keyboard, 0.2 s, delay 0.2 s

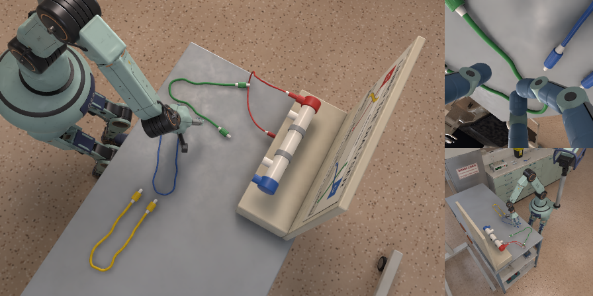R -26 1311 517, 26 88 39, -95 17 25, 19, tips 0 -38 147, 5 3 145, -8 4 147. Base. Camera 1393, 7 95 30, 100 -7 0

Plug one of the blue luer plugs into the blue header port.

> a10 f12 i1 q3 j2 x2
